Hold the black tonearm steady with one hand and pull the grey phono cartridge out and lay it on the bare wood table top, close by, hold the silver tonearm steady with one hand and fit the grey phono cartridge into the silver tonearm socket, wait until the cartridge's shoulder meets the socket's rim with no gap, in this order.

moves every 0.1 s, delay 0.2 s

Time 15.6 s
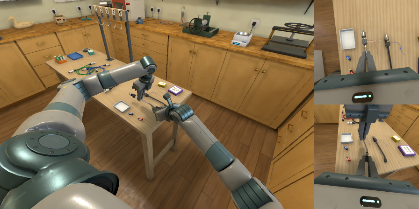C542 R496640395457557570586501551011e569618277 L471641419475595520561500579006e414586364

R495499505e497493506 L503498496498502499500
R496499504
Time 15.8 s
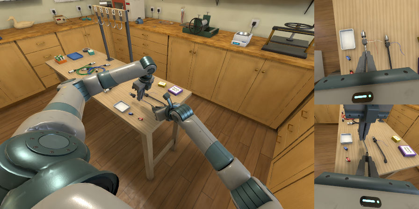C542 R496640396457556571586501551011e569618277 L471641419475595520562500579006e414586364

hold
R499498499e502495503 L503499495499501499500
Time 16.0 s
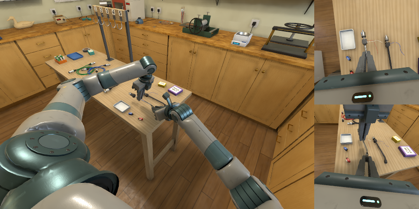C542 R495640397457557571586501551011e569617278 L471641419475595520562500579006e414586364

R501497496e506494503 L503499495500500499500
R502497494500500500500
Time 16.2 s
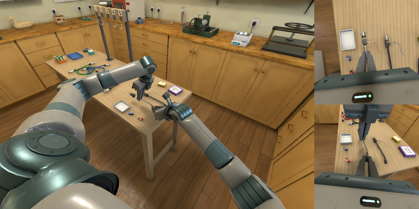C542 R495640396457557570586501551011e570617278 L471641419475595520562500579006e414586364

R502497494 L502499496500499500500
hold
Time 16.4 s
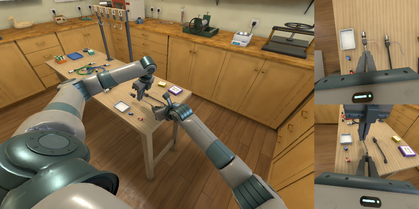C542 R496640396457557571586501551011e571616278 L472641419475595520562499579006e414586364

R501498497500500500500
hold
